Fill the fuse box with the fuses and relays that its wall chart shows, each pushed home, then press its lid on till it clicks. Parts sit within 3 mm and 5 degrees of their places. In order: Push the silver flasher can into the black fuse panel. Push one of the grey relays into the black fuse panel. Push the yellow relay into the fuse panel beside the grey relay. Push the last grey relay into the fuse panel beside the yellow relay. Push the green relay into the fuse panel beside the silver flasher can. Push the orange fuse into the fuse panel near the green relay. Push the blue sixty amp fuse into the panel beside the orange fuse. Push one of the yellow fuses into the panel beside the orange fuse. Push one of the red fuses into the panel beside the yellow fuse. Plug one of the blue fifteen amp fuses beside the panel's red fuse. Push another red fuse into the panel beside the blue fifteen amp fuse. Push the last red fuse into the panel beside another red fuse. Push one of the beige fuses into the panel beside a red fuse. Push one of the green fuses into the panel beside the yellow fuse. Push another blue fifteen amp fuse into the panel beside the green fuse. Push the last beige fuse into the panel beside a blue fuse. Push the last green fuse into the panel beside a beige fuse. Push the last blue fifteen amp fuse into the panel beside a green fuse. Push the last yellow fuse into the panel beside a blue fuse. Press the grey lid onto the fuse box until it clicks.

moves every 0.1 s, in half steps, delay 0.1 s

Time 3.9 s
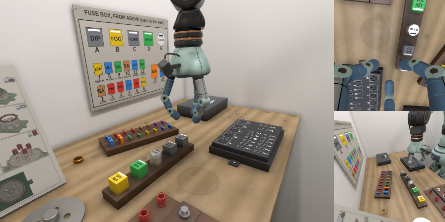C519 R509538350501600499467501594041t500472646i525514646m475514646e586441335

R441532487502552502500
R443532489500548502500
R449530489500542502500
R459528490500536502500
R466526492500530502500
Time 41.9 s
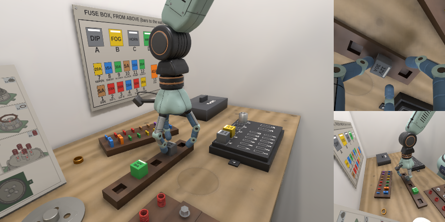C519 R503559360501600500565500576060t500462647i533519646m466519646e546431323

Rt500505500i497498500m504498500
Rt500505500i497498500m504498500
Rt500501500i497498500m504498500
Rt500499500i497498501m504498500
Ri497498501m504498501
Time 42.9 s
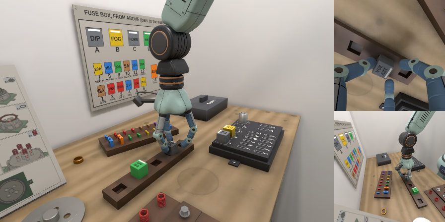C519 R503559360501600500565500576041t500466647i523513647m478512647e546431323

Ri495497500m505497500
Ri495498500
Ri495497500m505498500
Ri495497500m505497500
Ri495497500m505497500
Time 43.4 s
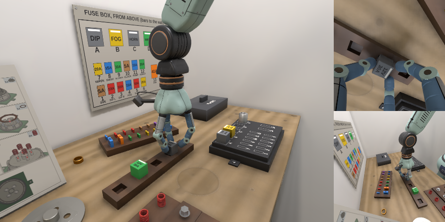C519 R503559360501600500565500576032t500466647i517510647m484509647e546431323

Ri495497500m505497500
Ri495497500m503498500
Ri495497500m500500499
hold
Rt500507498i493496495m509494495
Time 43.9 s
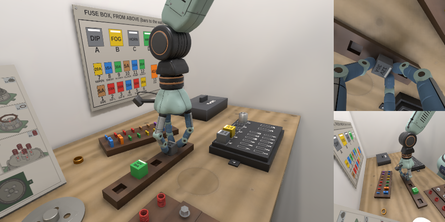C519 R503559360501600500565500576025t500465647i510507648m488507647e546431323

Rt500514496i486491490m517490491
Rt500519494i481488486m521488487
Ri485489489m515490490
Rm513490491
Ri486489490m513489491
Rt500518493i487489490
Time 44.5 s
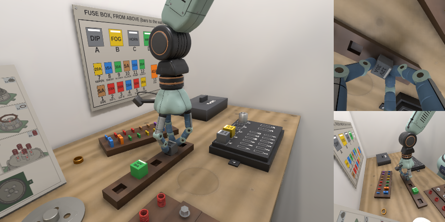C519 R503559360501600500565500576017t500467647i506505645m494505644e546431323

hold
R500498500
R500484500
R504470502500498500500
R518458509500484500500i488488490m513488490
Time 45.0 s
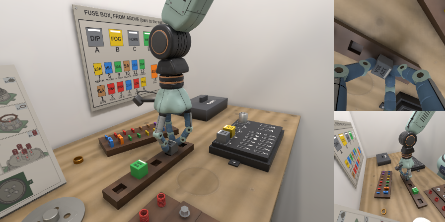C519 R503557360501600500565500576017t500467646i506505645m494505645e547429321

R535452518500466500500
R553454525500450500500
R564462532500438500500
R568472534500432500500
R568478534500432498500t500518494i488488491m512487490
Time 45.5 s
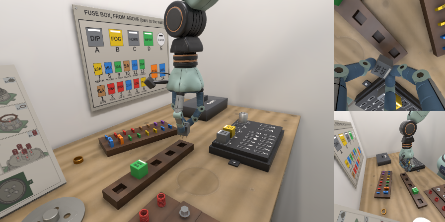C519 R515546366500600500529500596017t500467646i506505645m494505645e558423319

R568484534500430498500
R570488534500430498500
R568492534500432498500
R568498534500432498500i489487491m512486490
R568506534500432498500
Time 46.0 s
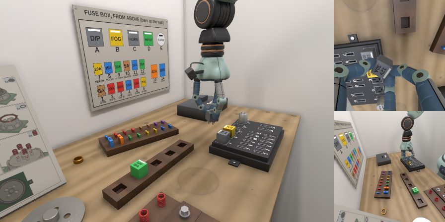C519 R534542375500600500466500594017t500466646i506505645m494505645e565420320

R564514532500436498500
R555528527500444500500
R541538520500456500500t500518494i484490488m515490489
R523536511500474498500
R510528505
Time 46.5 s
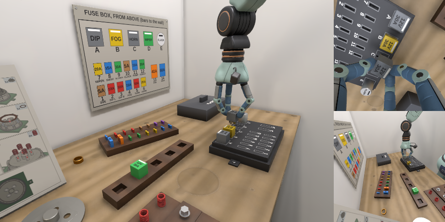C519 R548549382500600499425500566017t500466646i506505645m494505645e567423327

R502516500502498500500
hold
hold
hold
hold
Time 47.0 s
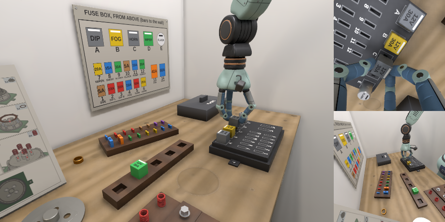C519 R549552383500600500424500564016t500466646i506505645m494505645e567424328

hold
hold
R498500500
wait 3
R502504500500500498500
R502508500500498496500
R500512500
R498512500
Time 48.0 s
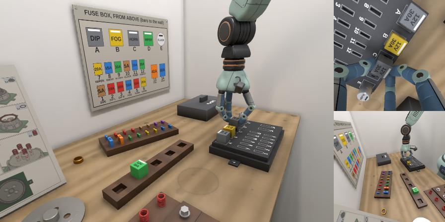C519 R549553383502600500423501564016t500466646i506505645m494505645e566424329

R500512500
R500512500
R498514500
R498518500
R500520500
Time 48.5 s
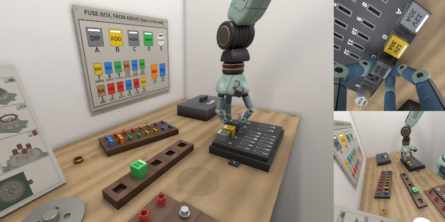C519 R549555382502600500423502564016t500467646i506505644m495505644e565426331

R500524502
Ri485490489
R500516500
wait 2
R500508500t500509498i492495495m508495495
R500502500t500500501i499500500m501500500
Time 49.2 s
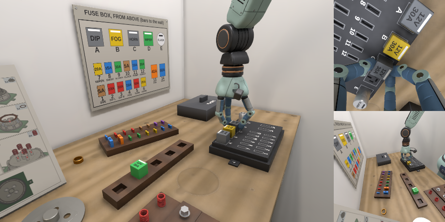C519 R549557382502600500423502564016t500466646i505505644m495505644e565426332

R500500500t500498500i502501500m498501500
R500500500t500496500i503502500m497502500
R500498500t500490499i514507500m486507500
R500494500t500481500i527514502m473514502
R500484500t500488500i525513502m474513502
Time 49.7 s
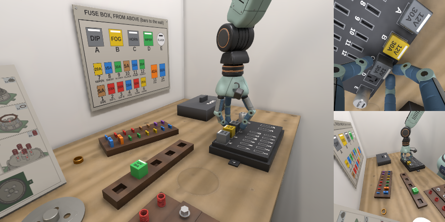C519 R549556382502600500423501564044t500454647i519512646m482512645e565426331

R498474498500502500500t500498500
R483468487500514500500t500507500i508504500
R463468474500526500500t500509500
R442474461500540500500
R427482452498552502500
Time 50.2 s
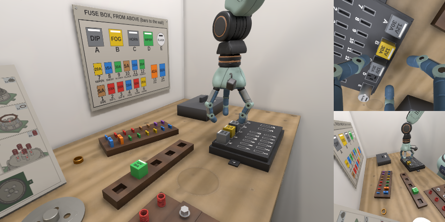C519 R541549377502600500436501577068t500457647i536521647m464521646e565422324

R419488447498558502500
R417492445500558502500
R417494443500558502500
R417496443500560502500
R415500443500562502500
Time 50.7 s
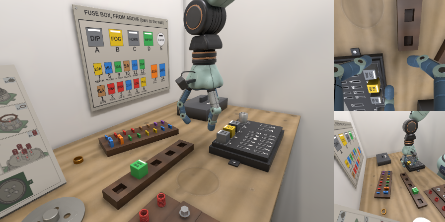C519 R522546364501600500480501598068t500458647i536521647m464521646e560421318

R415502443500560502500
R415504443498560502500
R417506443498560502500
R421508445500558502500
R425510448500554502500
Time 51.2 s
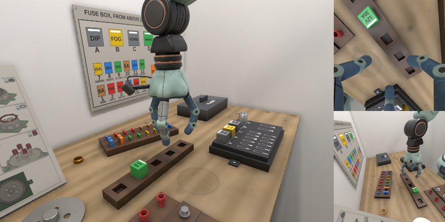C519 R497547347501600500540500592068t500458647i536521647m464521646e549425313

R435514454500546502500
R448518465500536502500
R469520478500524500500
R485518489500512500500
R494512496500504502500
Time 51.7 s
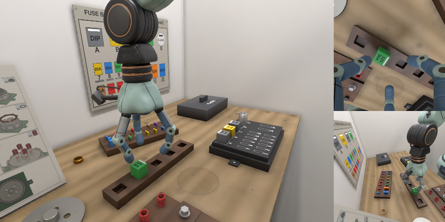C519 R486551339501600500565499576068t500458647i536521647m464521646e542429312

hold
hold
hold
R500510502
R500520502
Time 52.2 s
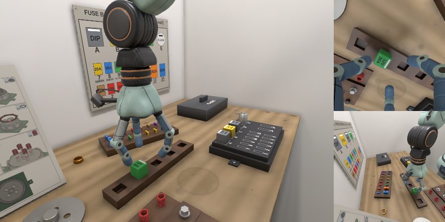C519 R485553339500600500565500576068t500458647i536521647m464521646e541429312

R500526500
R500524500
R500520500
R500516500
hold
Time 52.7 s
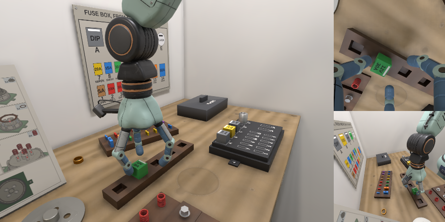C519 R485559339500600500565500576068t500458647i536521647m464521646e538432313

hold
Rt500505500i496497500m504497500
hold
Rt500505500i496497500m504498500
Rt500505500i495497500m504498500
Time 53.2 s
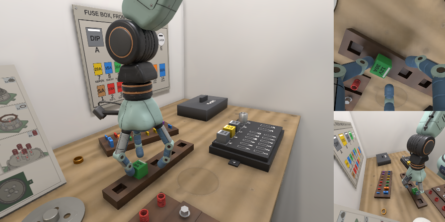C519 R485559339500600500565500576060t500462647i533519647m467519647e538433314

Rt500505500i495497500m504498500
Rt500505500i495498500m504498500
Rt500505500i495498500m504498500
Rt500500499i495497500m504498500
Rt500499500i495497500m504498500
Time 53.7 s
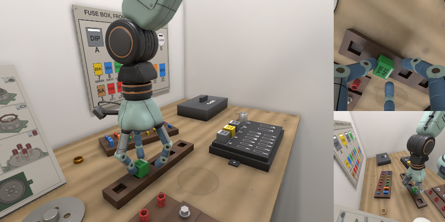C519 R485559339500600500565500576047t500468647i526516647m473516646e538433314

Ri495497500m504498500
Ri495497500m504498500
Ri495497500m504497500
Ri495497500m504497500
Ri495497500m504497500
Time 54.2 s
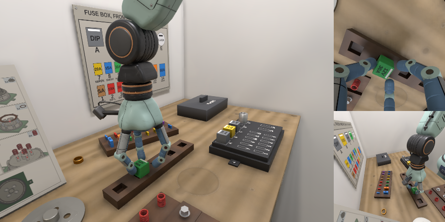C519 R485559339500600500565500576038t500467647i519511647m478513647e538433314

Ri495497500m504498500
Ri495497500m504498500
Ri495497500m504498500
Ri500499499m504498500
Rm504498500
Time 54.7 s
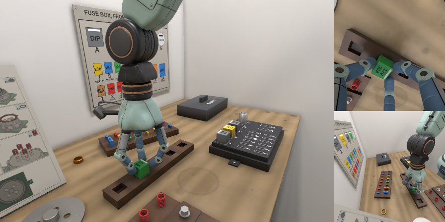C519 R485559339500600500565500576029t500466647i513508648m484509647e538433314

Ri501500499m504497500
Rm504497500
Rt500502499i498499499m501499499
Rt500509497i491495495m508495495
Rt500515495i484491491m515491490
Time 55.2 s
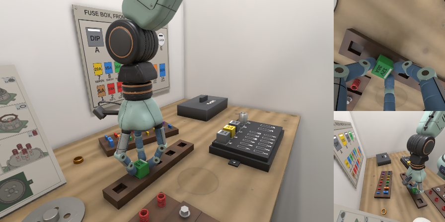C519 R485559339500600500565500576027t500466647i514508646m488507647e538433314

Rt500518494i482489489m518488488
Rt500518494i488490492m513488490
Rt500519493i492490494m510489492
hold
Rt500518494m509488492
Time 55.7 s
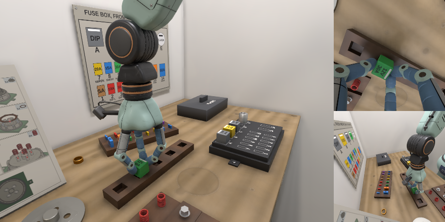C519 R485559339500600500565500576018t500468646i507506643m494507644e538433314

R500498500
R500486500i493489494m508487492
R504472502500496500500
R521464515500486500500
R540462528500476500500i494488494m508486492
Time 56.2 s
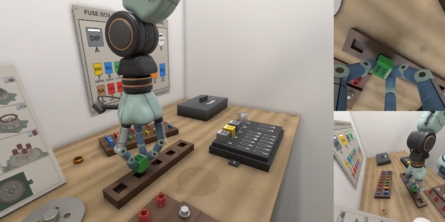C519 R487554340500600500561500579017t500468646i506506643m494506644e541430313

R558464543500464500500
R573466552500454498500i495488495m507486493
R581470559500450498500
R581474559500448498500
R583476561500446498500t500519493i496488495m506486493
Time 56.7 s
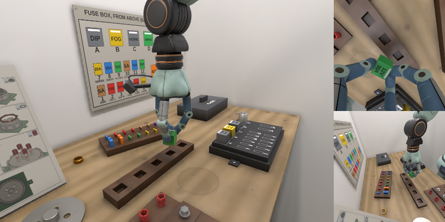C519 R506546354500600500524500597017t500467647i507506644m494506644e554423314

R583478561500446498500
R583482561500448498500
R583486561500448498500i497488495m505485493
R585490561500446498500
R585494561500446500500
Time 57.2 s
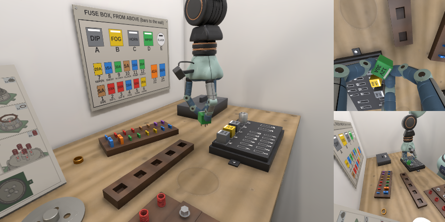C519 R528541371500600499475501597017t500467647i507505644m493505644e564420317

R582498563500446500500i498488496m504485494
R582504563502446498500
R581514561502448498500
R575522554502452498500
R560534544500462498500
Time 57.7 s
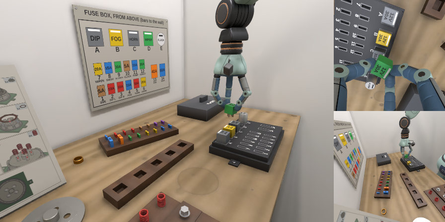C519 R548542385499600499436500576018t500467647i507505644m493505644e568421324

R540542528500474498500
R519540515502486498500
R506530506
R500516500
R500506498500500500500
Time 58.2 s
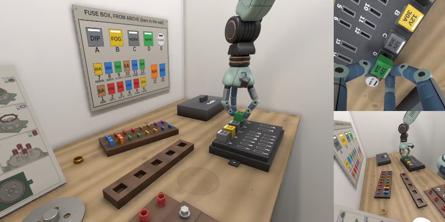C519 R556552391500600500424500564018t500467647i507505644m493505644e569425333

hold
R500500500t500521492i499488496m504486494
hold
R500500500500502498500
R500502500498504496500
R500504500
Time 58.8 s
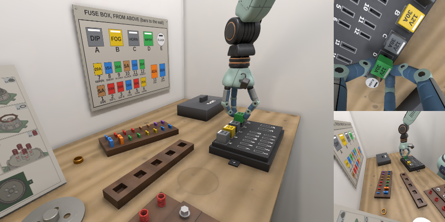C519 R556552391501600499424501565018t500467647i507505644m494505644e569426333

R500506500
R500508500
R500512500
R500512500
R500512500
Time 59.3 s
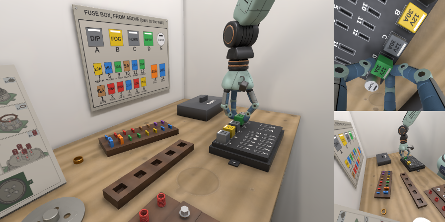C519 R556554391502600499425502566018t500467647i507505644m494505644e568427335

R500514500
R498516500
R500520500
R500524500
R500520500
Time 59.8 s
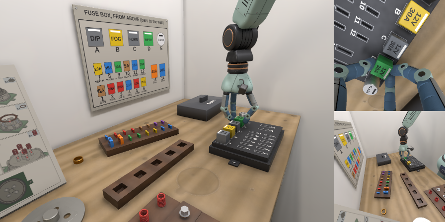C519 R556556391502600499425502566018t500467646i507505644m494505644e568428336

Rt500519494i487492491m513491490
hold
hold
R498508500t500514496i491493494m509493493
R498500500t500505499i497498498m503497498
R498498500t500499500i501500500m499500500
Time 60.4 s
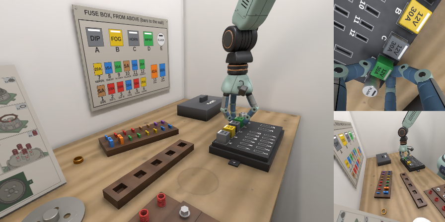C519 R556557391502600498425503566017t500467646i506506643m495506643e567429337

Rt500497500i503501500m497501500
R500498500t500495500i505502500m496502500
R500494500t500483500i524513503m473514502
R500482500i526514503m472514503
R496472500500498500500t500493500
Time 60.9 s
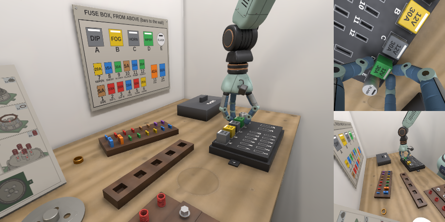C519 R556556391502600499425502566034t500459646i514510644m486510644e568428336

R474468496500490500500t500503500i511505501
R448470491500480500500t500506500i495496500m506496500
R423476485500470500500t500512500i491494500m510494500
R405484482500464500500t500512500i490494500m510494500
R397490482500462502500t500512500i490494500m510494500
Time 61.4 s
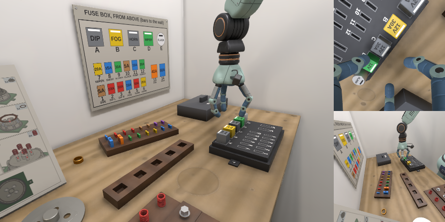C519 R543548389502600499414502552054t500459646i527516646m473516646e564426330

R395494482500460502500t500512500i496498500m504497500
R395496482500458502500t500511500i496498500m504497500
R397498482500460502500t500503500i499499500m501499500
R395498482500460502500t500505498i489493496m511494496
R395500480498460502500t500504500i498499500m502499500
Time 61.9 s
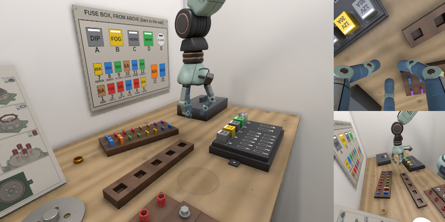C519 R518547384502600500402502520033t500474646i521512646m479512646e555429329

R395502482500460502500t500503501i500500501
R395504482500458502500t500502501
R395504482500458502500t500506498i492495497m508495497
R395506482500460502500t500501500i501500500m500500501
R399510482500462502500m498501501
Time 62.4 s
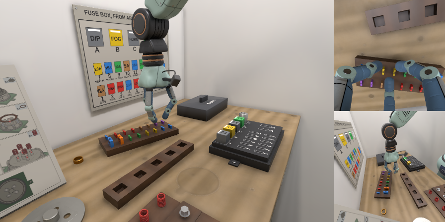C519 R486547379501600500403501478020t500480645i514508645m485508645e539440329

R405512482500462502500t500498501
R417514485500466502500
R433516488500474502500
R456520493500484502500
R478520497500492502500
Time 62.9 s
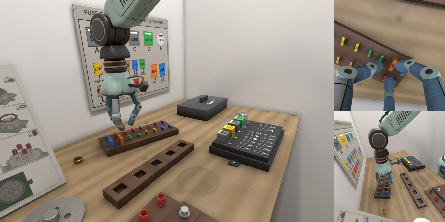C519 R465550375501600500413501451027t500479646i518510646m482511647e529451330

R492512498
hold
hold
hold
R500512500
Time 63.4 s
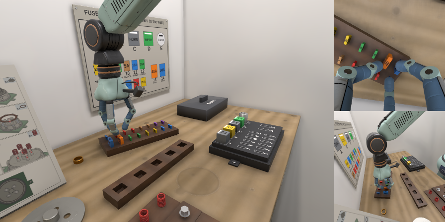C519 R462553374500600500414500448027t500479646i519510646m481511647e527453330

R502522500
R500526500
R500524500
R500522500
R500516500
